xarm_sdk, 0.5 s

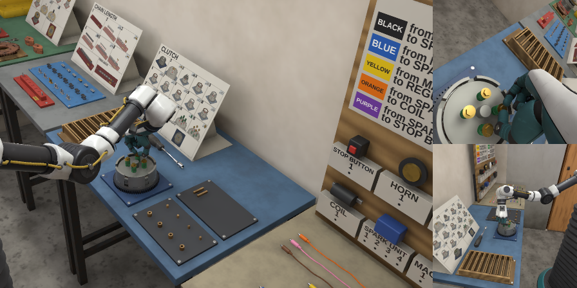R 575 -314 951, -2 -7 -100, 35 93 -7, 1, tips 18 34 106, 19 56 108, 6 44 74, -10 40 66, -22 39 60. Base. Camera -544 -845 1852, 80 20 -57, 28 -96 7
arm.set_servo_cartesian([574.6, -313.9, 951.1, -175.8, 0.3, 159.2])
arm.set_gripper_position(10)
arm.move_thumb(18.0, 33.9, 106.4)
arm.move_index(18.5, 56.2, 108.1)
arm.move_middle(6.1, 43.8, 74.3)
arm.move_ring(-10.1, 40.3, 65.7)
arm.move_little(-21.6, 39.0, 59.6)
base.move(0.0, 0.0, 0.0)

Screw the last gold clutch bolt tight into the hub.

arm.set_servo_cartesian([573.5, -314.6, 951.2, -175.9, 0.1, 136.6])
arm.set_gripper_position(0)
arm.move_thumb(18.4, 38.0, 104.5)
arm.move_index(19.6, 51.5, 106.2)
arm.move_middle(6.1, 43.9, 70.1)
arm.move_ring(-10.1, 40.3, 62.6)
arm.move_little(-20.4, 39.1, 56.4)
